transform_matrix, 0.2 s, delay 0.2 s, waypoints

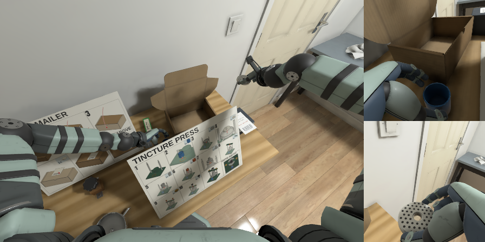R 654 -269 269, 43 44 -79, 71 -71 0, 36, tips 13 5 104, 13 71 105, 5 38 53, -8 36 47. L 472 84 45, -13 -59 -80, -98 22 0, 55, tips 13 -7 105, 20 -76 106, 5 -73 105, -8 -34 55. Base. Head 0 54. Camera 129 -1 691, 58 0 -81, 0 -100 0
right matrix: 0.561 0.707 0.431 0.654 0.556 -0.707 0.436 -0.269 0.613 -0.005 -0.790 0.269; gripper: 0.036; thumb: 0.013 0.005 0.104; index: 0.013 0.071 0.105; middle: 0.005 0.038 0.053; ring: -0.008 0.036 0.047
left matrix: -0.175 -0.976 -0.128 0.472 -0.778 0.217 -0.589 0.084 0.603 -0.003 -0.798 0.045; gripper: 0.055; thumb: 0.013 -0.007 0.105; index: 0.020 -0.076 0.106; middle: 0.005 -0.073 0.105; ring: -0.008 -0.034 0.055
base: 0.000 0.000 0.000
head: 0.000 0.943

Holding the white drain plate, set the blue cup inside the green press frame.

right matrix: 0.559 0.703 0.440 0.654 0.552 -0.711 0.435 -0.269 0.619 -0.001 -0.786 0.270; gripper: 0.021; thumb: 0.014 0.017 0.104; index: 0.014 0.060 0.104; ring: -0.008 0.035 0.048
left matrix: -0.174 -0.977 -0.126 0.472 -0.779 0.215 -0.589 0.075 0.602 -0.005 -0.798 0.032; gripper: 0.033; thumb: 0.013 -0.018 0.105; index: 0.020 -0.062 0.105; middle: 0.005 -0.059 0.105; ring: -0.008 -0.033 0.056
head: 0.001 0.940
